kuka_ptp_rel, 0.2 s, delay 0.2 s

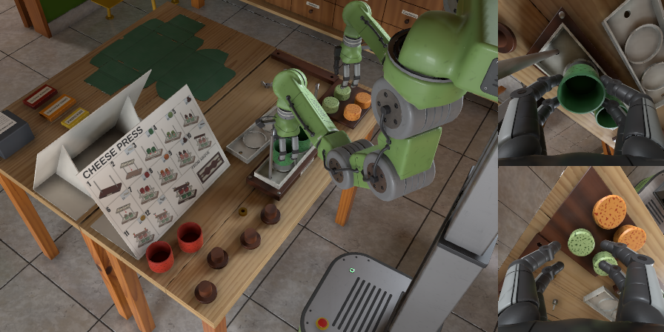R joints 34 -7 41 62 40 -118 -127, 422 -433 95, 0 -1 -100, -67 75 0, 59, tips 19 -38 147, 18 37 146, -18 37 147, -18 -37 146. L joints -33 -5 40 61 140 118 -55, 433 -30 98, 0 0 -100, 67 -74 0, 52, tips 19 35 146, 18 -34 146, -18 -34 146, -18 34 146. Torso joints 831. Base. Camera -14 878 1203, 35 -55 -76, -84 -54 0

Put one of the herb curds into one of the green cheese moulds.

R: PTP_REL {A1 -0.03, A2 0.26, A3 -0.57, A4 -0.20, A5 -0.41, A6 0.74, A7 -0.38}
R: GRIP(58.6)
L: PTP_REL {A1 0.00, A2 0.30, A3 -0.53, A4 -0.21, A5 0.34, A6 -0.62, A7 0.34}
L: GRIP(37.7)
L: SET_thumb({thumb_x -0.9, thumb_y 2.4, thumb_z 0.9})
L: SET_index({index_x 0.5, index_y -2.5, index_z 1.5})
L: SET_middle({middle_x 0.5, middle_y -2.0, middle_z 1.5})
L: SET_ring({ring_x 0.5, ring_y 2.5, ring_z 1.5})
